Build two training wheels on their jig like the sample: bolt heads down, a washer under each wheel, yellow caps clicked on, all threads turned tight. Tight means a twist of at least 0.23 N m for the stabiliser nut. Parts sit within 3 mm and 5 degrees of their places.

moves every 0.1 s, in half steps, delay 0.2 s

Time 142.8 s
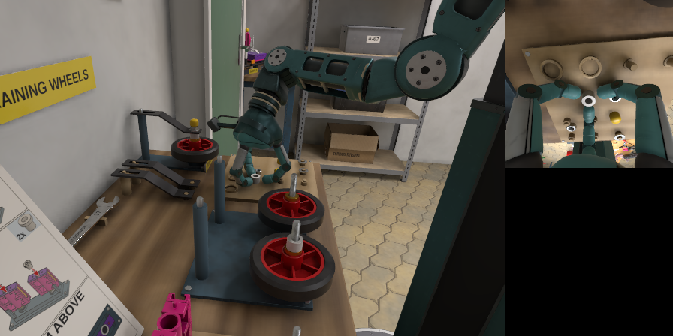C525 R506581406500600500565500576025t500479637i518511637m482511637e569515379

Rt500504500i495497500m505497500
Rt500499499i499499499m501500499
Rt500500498i497498497m503498497
Rt500503497i495497495m505497495
Rt500505497i493496495m507496495
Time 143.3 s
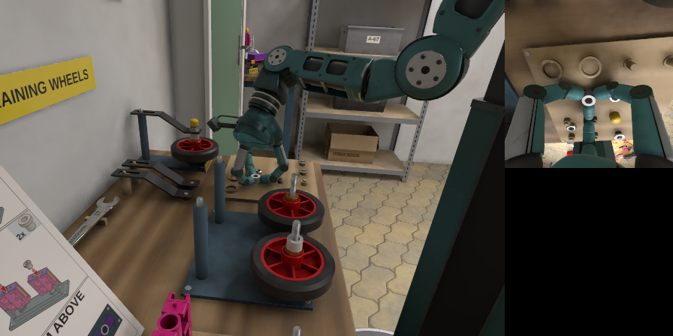C525 R506581406500600500565500576017t500482637i514508637m486508637e569515379

hold
R500492500
R500478500
R503464492
R507452475
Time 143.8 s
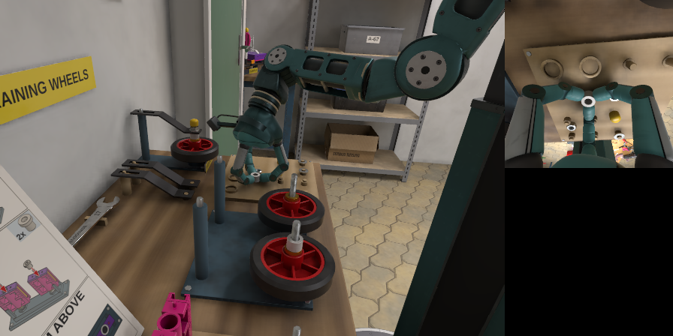C525 R506580406500600500565500576015t500483635i513508636m487508636e570515379

R516444454
R523440432
R528438420
R530436413
R530434413
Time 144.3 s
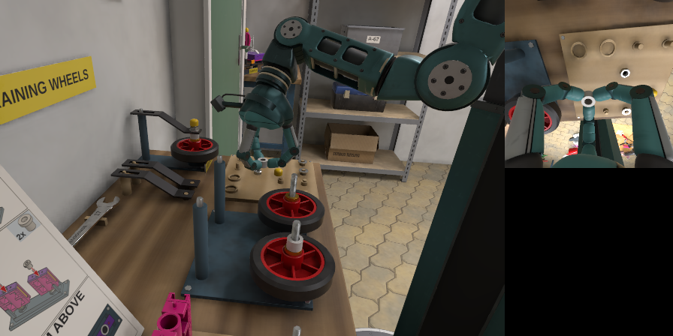C525 R510566395500600501565500576015t500483635i513508636m487508636e575517374

R530434413
R528440417
R526448424
R520470440
R512502465
